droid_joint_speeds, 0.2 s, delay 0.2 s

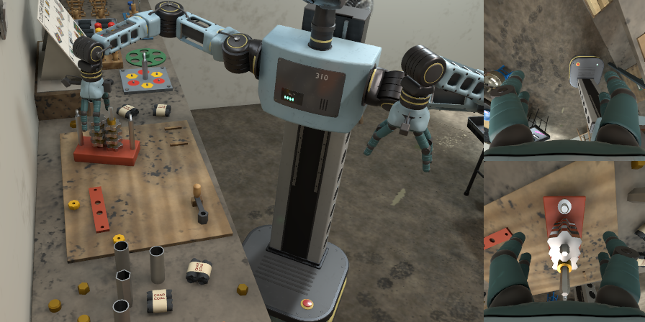R joints 70 109 -73 95 -84 87 -34, 304 -600 157, 0 0 -100, -94 -35 0, 112, tips 18 -65 131, 19 64 131, -19 64 132, -19 -64 132. L joints 139 66 -105 109 -61 112 -44, 376 293 364, 0 0 -100, 0 -100 0, 112, tips 19 66 131, 19 -66 131, -19 -66 131, -19 66 131. Torso joints 643. Base. Camera 1447 324 1051, -75 -29 -59, -40 92 6

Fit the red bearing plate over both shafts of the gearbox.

[0.07, -0.06, 0.42, -0.05, 0.00, 0.49, 0.13, 0.18, 0.001, 0.059, 0.002, 0.000, -0.060, 0.001, 0.000, -0.063, 0.001, 0.000, 0.063, 0.001, 0.00, 0.00, 0.00, 0.00, 0.00, 0.00, 0.00, 0.00, 0.000, 0.000, 0.000, 0.000, 0.000, 0.000, 0.000, 0.000, 0.000, 0.000, 0.000, 0.000, 0.000, 0.000, 0.000, 0.00]
